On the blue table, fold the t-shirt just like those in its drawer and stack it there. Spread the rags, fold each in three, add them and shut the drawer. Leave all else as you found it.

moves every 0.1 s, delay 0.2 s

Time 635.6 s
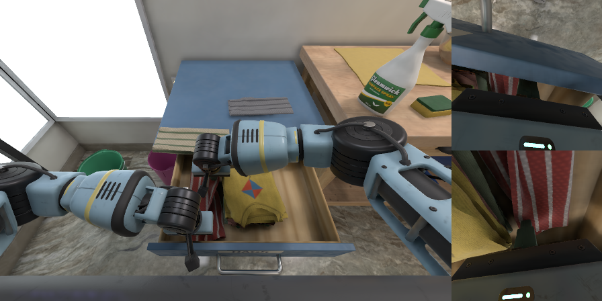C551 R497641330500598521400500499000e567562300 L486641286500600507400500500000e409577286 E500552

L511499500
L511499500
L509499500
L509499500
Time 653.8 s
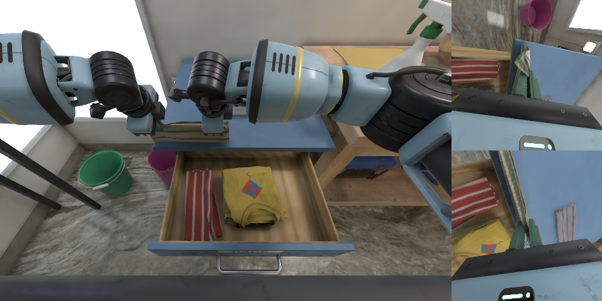C551 R500594346500592540500460592010e574542302 L458593346500591541500459591003e394528284 E500552

hold
hold
hold
hold
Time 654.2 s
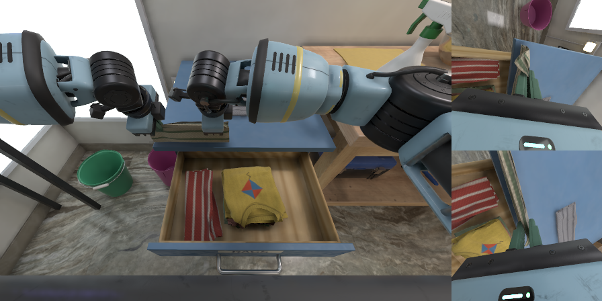C551 R500594346500592540500460592010e574542302 L458593346500591541500459591003e394528284 E500552

hold
hold
hold
L500499499
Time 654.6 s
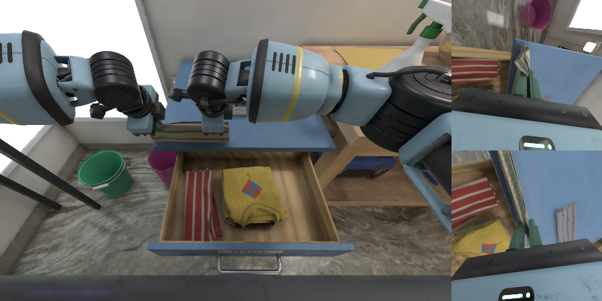C551 R500594346500592540500460592010e574542302 L458593346500591541500459591003e394528284 E500552

R500498497499497500500 L500498492498497500500
R500497493497493500500 L500497484497493500500e499494498
R500496490496490499500 L500496476496490500500e498493497
R500496489495487499500 L501496470494487499500e500493498
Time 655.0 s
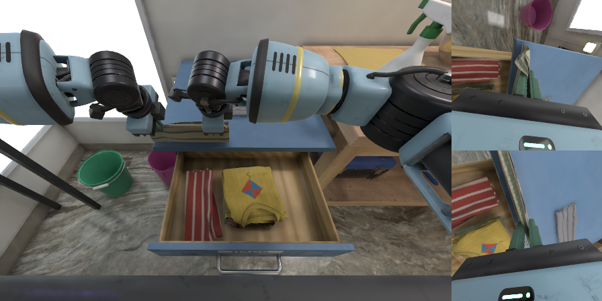C551 R500593345498592539497461592010e575542302 L459592343499592539497461592003e394527284 E500552

R498496490494486499500 L501497470494486499500e500492498
R498498493494486499500 L503498472495486499500e502495500
R497499496496486499500 L504499474496485499500e502497501
R495500498498485499500 L505500476497485499500
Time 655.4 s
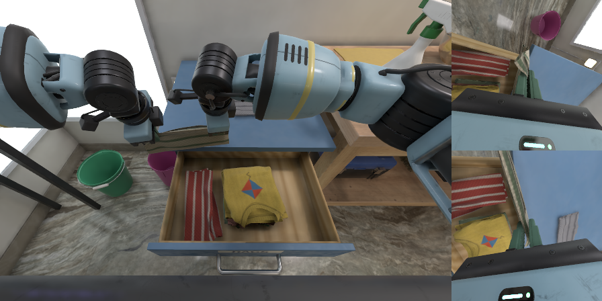C551 R499592341493595531479468593010e577541302 L459591331493595532479467592003e394524283 E500552

R494500498498485499500 L506500478497485499500
R494501498498485499500 L506501478497485499500
R494500498498485499500 L505501479498485499500
R493500498498485498495 L505501479498485499500
